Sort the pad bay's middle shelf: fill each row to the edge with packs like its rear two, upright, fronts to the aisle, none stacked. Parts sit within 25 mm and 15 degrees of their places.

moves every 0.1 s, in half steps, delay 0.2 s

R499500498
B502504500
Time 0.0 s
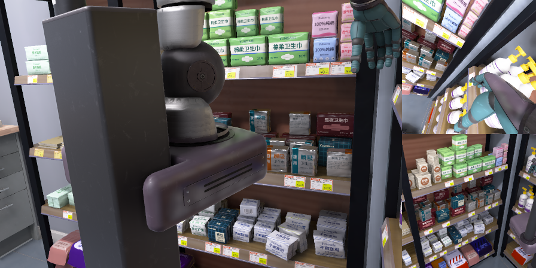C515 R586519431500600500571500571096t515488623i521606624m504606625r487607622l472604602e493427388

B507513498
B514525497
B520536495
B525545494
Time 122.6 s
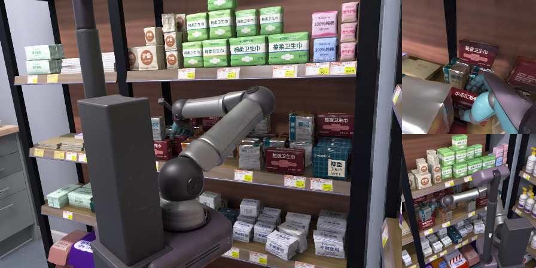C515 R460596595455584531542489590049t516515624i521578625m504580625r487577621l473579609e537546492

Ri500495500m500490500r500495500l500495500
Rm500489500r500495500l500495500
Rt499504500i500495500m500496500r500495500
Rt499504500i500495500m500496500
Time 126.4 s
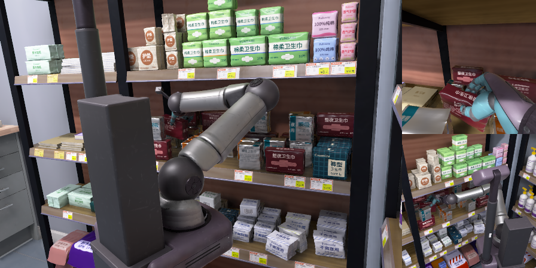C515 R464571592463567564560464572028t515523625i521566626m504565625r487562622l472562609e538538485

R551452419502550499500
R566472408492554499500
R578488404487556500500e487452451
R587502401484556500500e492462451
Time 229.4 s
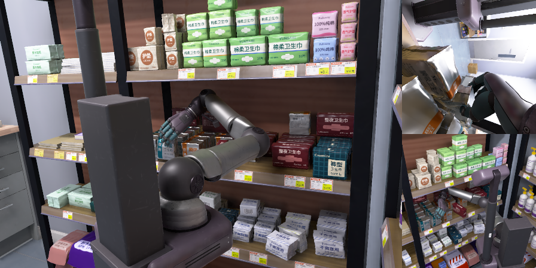C515 R456593570435569531460504408033t516521625i521569626m504568626r487564622l473565609e534581505

Rt499495500i500509500m500509500r500511501l499514501
Rt499491500i500512500m500513500r500517500l500515500
Rt499491499i500510500m500512499r501515499l500515499
Rt500494499m500507499
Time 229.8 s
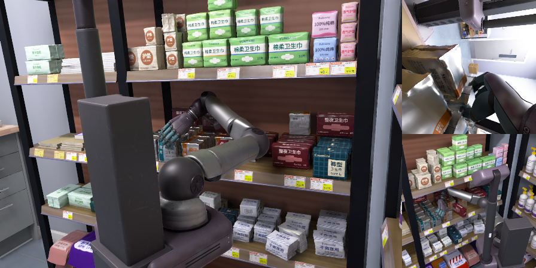C515 R457594571435569532460504408045t515517625i521577626m504576626r487574622l472576610e534581505

hold
hold
hold
hold
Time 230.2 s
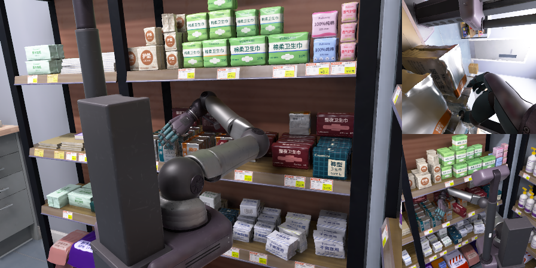C515 R457594571435569532460504408056t515511624i521582626m504583625r488583621l472585609e534581505

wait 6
R500488497
R500476497
R500466497
R500462497t500495500i500506500m500505500r500505500l500505500
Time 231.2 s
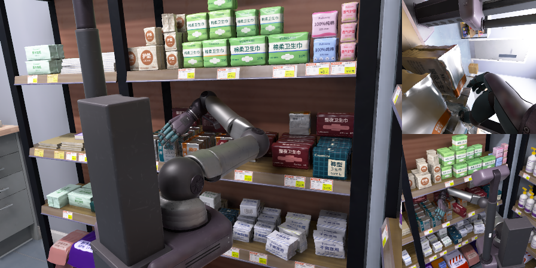C515 R457593571435569532460504408057t515511624i521582626m504583625r488584621l472585609e534580506

R505462496500504500500t500494500i500507500m500506500r500506500l501504500
R510466494499508498500e505492496
R525474486494518500500t500497500l500502499e526500478
R543480479493528501500
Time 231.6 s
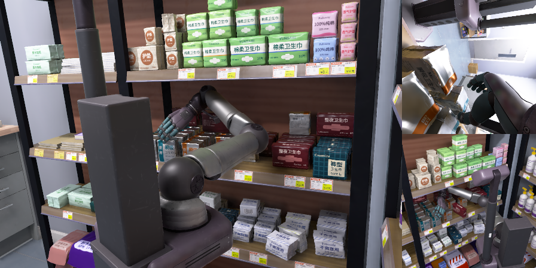C515 R458587571436569533458504409067t515506624i521588626m504588625r488589621l473589609e534577505

R563486469489542502500
R579488463487552503500l501500500
R592492460483562504500l500501500
R600492456481568506500e588514379
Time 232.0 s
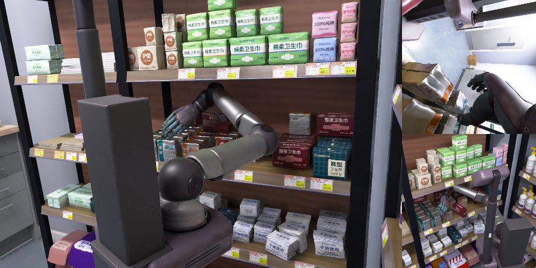C515 R467584567444571542440499420069t515505624i521589626m504589625r488589621l472591608e544578495

R604492455479570510500
R605490454479570513500l500499500
R608490454479570515500
R607492452479568518500
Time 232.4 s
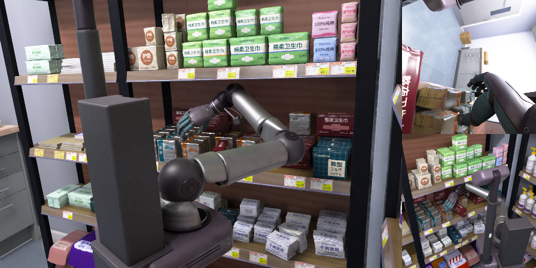C515 R485583561459574553414488451069t515505624i521589626m504589625r488589621l472592608e558580474

R603496454481566521500e538516361
R597500456484564522500e528522367
R586502462487556522500e517522379
R572506467491548521500e512518400
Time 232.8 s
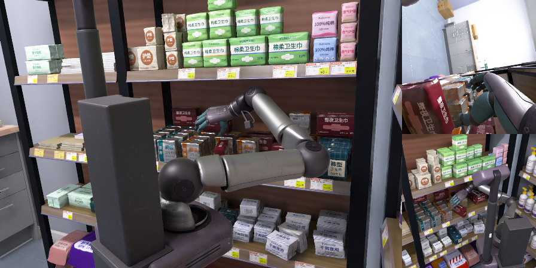C515 R503583553473577558404473490069t515505624i521589626m504589625r488589621l473591608e565581450

R553508475495534515500
R535508483496524511500
R519504491498514507500
hold
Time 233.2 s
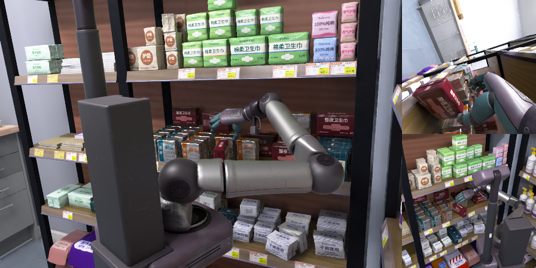C515 R514584549479577560408464514069t515505624i521589626m504589625r488589621l473591608e566584436

hold
R499500498
hold
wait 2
R489504499
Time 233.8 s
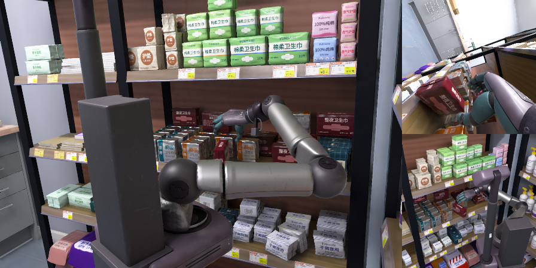C515 R515584548479577561409462517069t515505624i521589626m504589625r488589621l473591608e566584434

R482512500500502500500
R474524501
R474534501
R480542501500502497500
R489546502t500506500i500496500m500495500r500494500l500494501
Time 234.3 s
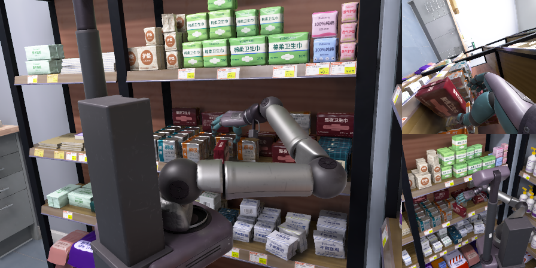C515 R512587549480577561409462517069t515505624i521589626m504589625r488589621l473591608e566585434

R494544500
R499542498500500500500i500496500m500495500l500496501e497532497
R500536497i500499500m500499500l500499500
R499530498t500506500i500497500m500498500
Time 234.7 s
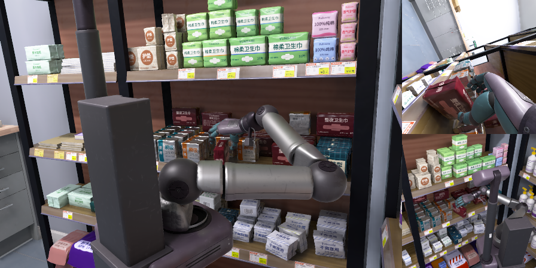C515 R510595549481577561409463518061t515509624i521585626m504585625r488584621l473586609e566588433

R499520498t500502500i500499500m500499500
Rt500506500i500497500m500498500
Rt500497500i500499500m499500500
Rt500505500i500495500m500494500r500494500l500494500
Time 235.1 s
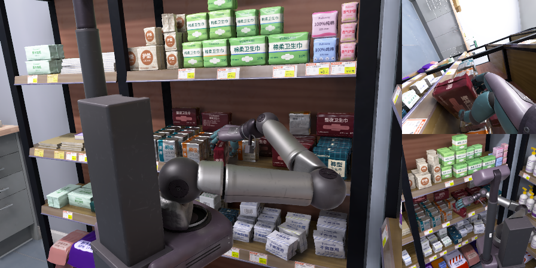C515 R510600549481577561409463518055t515513624i521583626m504583625r488584621l473585609e565592433

Rt500510500i500488500m500488500r500488500l500488500
Ri500488500m500488500r500488500l500488500
Rt500503500i500498500m500499500r500494500l500495500
Rt500508498i500497499m500499499r500495500l500496500
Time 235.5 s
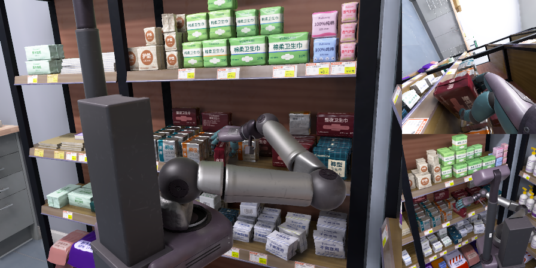C515 R510600549481577561409463518041t515519624i521575626m504575625r488576621l473577609e565592433

Rt500513497i500494498m500497499r500495500l500497500
R499498498
R499492498m500497500
R497482497t500509499l500499500
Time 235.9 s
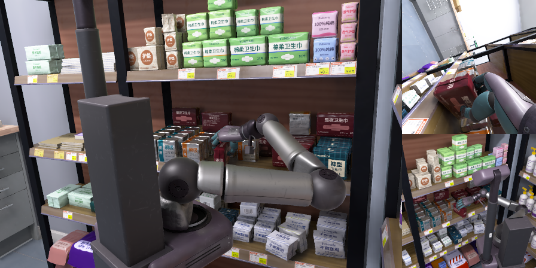C515 R510600549481577561409463518032t516524624i521571625m504572625r488571622l473571609e565592433

R497470497l500499500
R499462498i500496500m500498500r500497500l500498500
R499462498t500509498i500495500m500497500l500498500
R499468498r500496500l500498500
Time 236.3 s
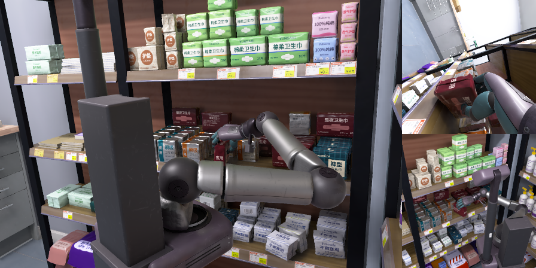C515 R510597549481577561409463518029t516527624i521570624m504571625r488569622l473570609e566589433

R499478498t500508498l500498500
Rt500505499r500496500l500498500
Rt499503500i500498500
Rt499502500
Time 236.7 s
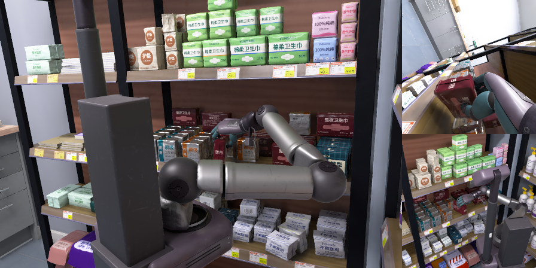C515 R510592549481577561409463518027t516528624i521569625m504569625r488567622l473568609e566586434

Rt499502500l500499500
Ri500498500r500498499
Rl500499500
Rt499503499e498530510
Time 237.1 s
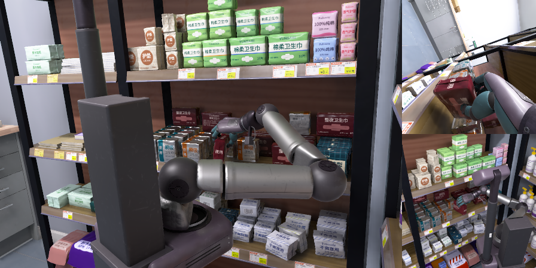C515 R510592549481577561409463518029t516525625i521569625m504569625r488565622l473566609e566586434

Rr500498500e496556520
Re491580532
Re486588536
Rt499503500i500499500e482590540
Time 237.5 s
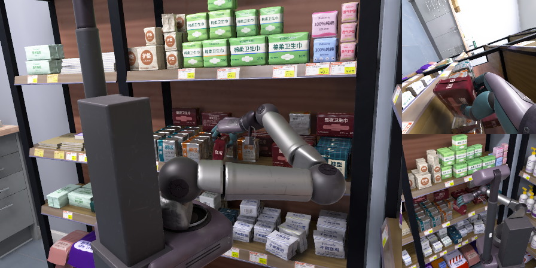C515 R510592549481577561409463518029t516524624i521569626m504569625r488564622l473566609e565594436

Re475590545
Re476578542
Rl499499500
hold
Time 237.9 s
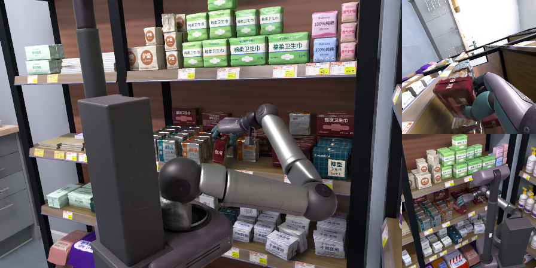C515 R510592549481577561409463518030t516524625i521569626m504568625r488564622l473566609e562609444

hold
hold
hold
R495492491497506500500
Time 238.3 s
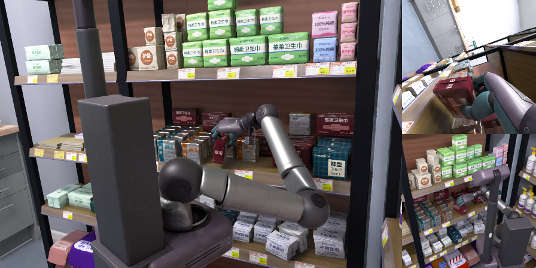C515 R510592549481577561409463518030t516524625i521569626m504568625r488564622l472565609e561611445

R491486481494512500500
R487480466490524501500e511474464
R485478455486536502500e514462449
R492476448484548503500e515448432
R502476448483554502500e515434426
